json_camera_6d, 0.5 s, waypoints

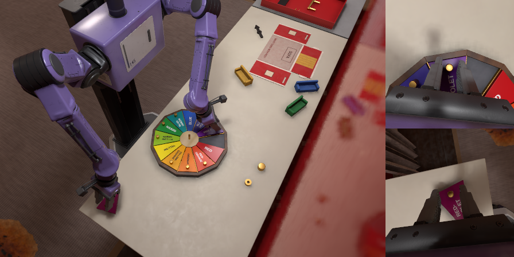R -323 272 981, -23 78 58, -84 -46 29, 38. L 105 -17 1177, 45 43 79, 15 83 -54, 29. Base. Camera 1029, 0 -54 -84
{"right": {"position": [-0.323, 0.272, 0.981], "rotation": [-0.497, 0.416, -0.761, -0.837, -0.462, 0.294], "gripper": 0.038}, "left": {"position": [0.105, -0.017, 1.177], "rotation": [0.882, -0.354, -0.311, 0.146, 0.832, -0.536], "gripper": 0.029}, "base": [0.000, 0.000, 0.000]}

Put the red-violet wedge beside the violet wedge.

{"right": {"position": [-0.323, 0.287, 1.003], "rotation": [-0.496, 0.417, -0.762, -0.838, -0.459, 0.295], "gripper": 0.038}, "left": {"position": [0.105, -0.017, 1.178], "rotation": [0.882, -0.355, -0.311, 0.146, 0.832, -0.535], "gripper": 0.029}, "base": [0.000, 0.000, 0.000]}
